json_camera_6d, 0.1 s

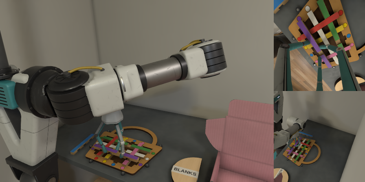R -89 252 867, 5 93 36, 100 -5 -1, 50, tips 0 -44 199, 5 3 199, -37 24 199. Camera 583, -5 -93 -37
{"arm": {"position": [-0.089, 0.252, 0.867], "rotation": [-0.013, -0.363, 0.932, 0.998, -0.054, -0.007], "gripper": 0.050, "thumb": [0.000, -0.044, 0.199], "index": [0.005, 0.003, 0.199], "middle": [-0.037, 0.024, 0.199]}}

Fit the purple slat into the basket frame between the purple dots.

{"arm": {"position": [-0.089, 0.252, 0.867], "rotation": [-0.005, -0.377, 0.926, 0.998, -0.058, -0.018], "gripper": 0.035, "thumb": [0.000, -0.042, 0.199], "index": [-0.003, -0.002, 0.196], "middle": [-0.032, 0.024, 0.199]}}
